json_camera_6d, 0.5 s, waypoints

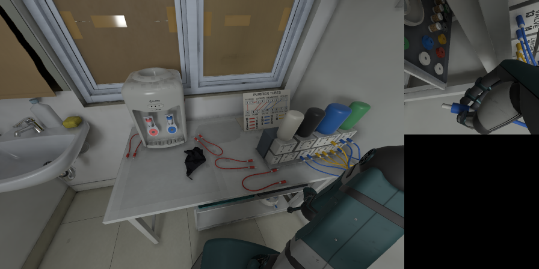R 562 348 698, 53 66 54, 35 -75 56, 7, tips 15 33 124, 22 56 126, 3 54 125. Base. Camera 1397, 0 -75 -66
{"arm": {"position": [0.562, 0.348, 0.698], "rotation": [-0.770, 0.108, 0.629, 0.354, -0.747, 0.563], "gripper": 0.007, "thumb": [0.015, 0.033, 0.124], "index": [0.022, 0.056, 0.126], "middle": [0.003, 0.054, 0.125]}, "base": [0.000, 0.000, 0.000]}

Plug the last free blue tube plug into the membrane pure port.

{"arm": {"position": [0.558, 0.257, 0.615], "rotation": [-0.799, -0.174, 0.576, 0.555, -0.582, 0.594], "gripper": 0.000, "thumb": [0.017, 0.050, 0.119], "index": [0.021, 0.044, 0.121], "middle": [0.004, 0.049, 0.123]}, "base": [0.000, 0.000, 0.000]}
